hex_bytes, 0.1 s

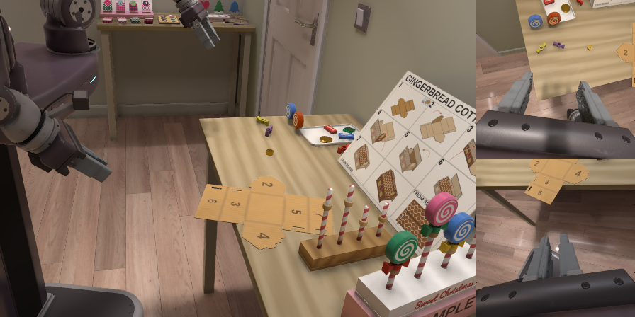R -224 412 677, 51 73 45, 53 14 -83, 16. L -60 351 1371, 57 81 -10, -17 0 -99, 69. Base. Camera 633, 3 48 87, 100 -6 0

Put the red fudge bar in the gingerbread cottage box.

8047FE804800800800D488017FB8057FA7FC7FC43F90D91779E
